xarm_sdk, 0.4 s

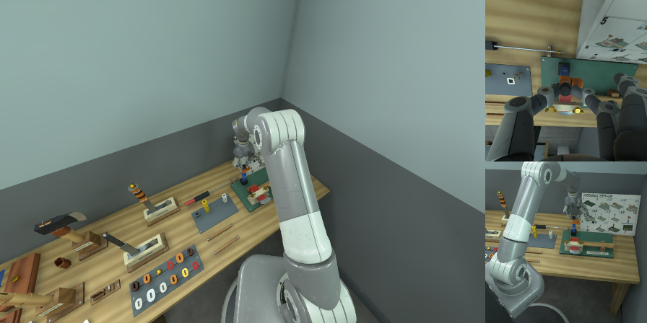R 662 222 195, 3 -3 -100, 66 -75 4, 17, tips 0 -22 175, 30 95 176, 0 18 177, -30 96 176. Base. Camera 20 165 917, 68 7 -73, 10 -99 0
arm.set_servo_cartesian([662.4, 221.9, 195.1, 177.6, 0.2, 41.0])
arm.set_gripper_position(93)
arm.move_thumb(0.0, -22.3, 175.1)
arm.move_index(30.3, 95.1, 175.7)
arm.move_middle(0.0, 17.7, 177.3)
arm.move_ring(-30.3, 95.8, 175.5)
base.move(0.0, 0.0, 0.0)

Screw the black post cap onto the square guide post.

arm.set_servo_cartesian([662.5, 222.1, 195.0, 177.6, 0.2, 40.5])
arm.set_gripper_position(113)
arm.move_thumb(0.0, -24.8, 175.3)
arm.move_index(30.3, 95.2, 175.7)
arm.move_middle(0.0, 20.2, 177.7)
arm.move_ring(-30.3, 95.4, 175.7)
